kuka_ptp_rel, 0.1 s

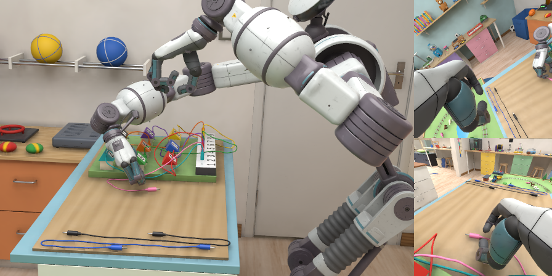R joints 105 14 -93 67 126 -76 -49, 665 129 37, -48 -11 -87, -22 98 0, 8, tips 24 39 134, 26 79 135, 9 55 93. L joints -3 84 64 128 86 -87 33, 523 457 406, 0 0 -100, -100 0 0, 7, tips 24 -38 133, 26 -78 135, 8 -54 93. Torso joints 412. Base. Camera 324 1766 688, 8 -96 -28, -99 -10 5

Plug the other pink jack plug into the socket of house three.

R: PTP_REL {A1 -0.30, A2 0.24, A3 -0.27, A4 1.04, A5 -0.28, A6 0.84, A7 0.43}
R: GRIP(4.7)
L: GRIP(7.5)
